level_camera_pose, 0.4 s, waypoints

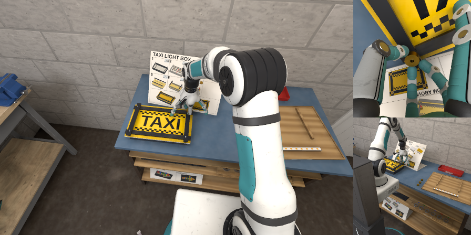R 66 708 584, 0 100 0, -4 0 100, 26, tips 0 -22 146, 90 -29 145, 11 18 145, -12 16 145, -89 -29 145. Base. Head 8 53. Camera 796, 0 80 60, 100 0 0
R516677396500600500496500600026t500500500i500500500m500500500r500500500l500500500 B500500500 E500500

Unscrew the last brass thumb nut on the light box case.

R516677396500600500568500573030t500499501i516495489m502501501r499502501l485495491
